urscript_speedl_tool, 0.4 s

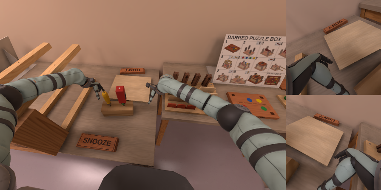R 39 574 430, -43 87 -25, 18 36 92, 60, tips 13 -10 103, 13 88 104, 5 37 62. L -284 574 469, 35 87 -36, -4 -37 -93, 60, tips 13 10 103, 13 -87 104, 5 -36 62. Base. Head 8 44. Camera 1368, -1 78 62, 100 2 0

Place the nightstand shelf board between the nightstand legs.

speedl(in_tool([-0.012, 0.013, 0.040, 0.02, 0.00, 0.03]), a=5) # right
rq_move(66) # right
set_thumb([0.000, 0.000, 0.000]) # right
set_index([0.000, 0.000, 0.000]) # right
set_middle([0.000, 0.000, 0.000]) # right
speedl(in_tool([-0.007, -0.018, 0.038, 0.00, 0.00, 0.00]), a=5) # left
rq_move(66) # left
set_thumb([0.000, 0.000, 0.000]) # left
set_index([0.000, 0.000, 0.000]) # left
set_middle([0.000, 0.000, 0.000]) # left
set_base([0.000, 0.000, 0.000])
set_head([0.00, 0.00])
